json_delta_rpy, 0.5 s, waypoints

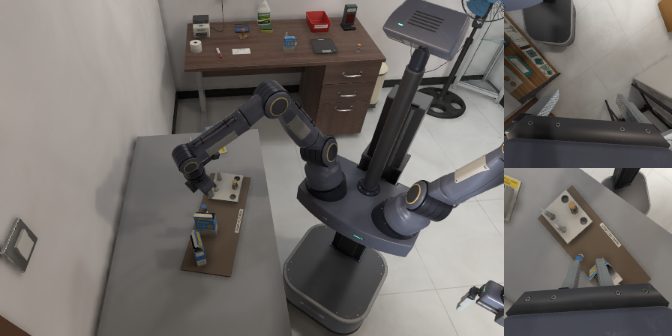R 425 -439 1000, -27 2 -96, 14 99 -2, 29. L 376 421 1088, 0 0 -100, 0 100 0, 110. Base. Camera 936 130 1930, -55 -40 -73, -59 81 0

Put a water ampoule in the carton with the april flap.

{"right": {"position": {"x": -87.7, "y": -53.9, "z": -37.0}, "rotation": {"roll": -2.1, "pitch": -15.2, "yaw": -41.1}}, "left": {"position": {"x": 0.1, "y": 0.2, "z": -0.1}, "rotation": {"roll": 0.0, "pitch": -0.1, "yaw": 0.0}}, "base": {"forward": 0.0, "left": 0.1, "turn_left": 0.0}}
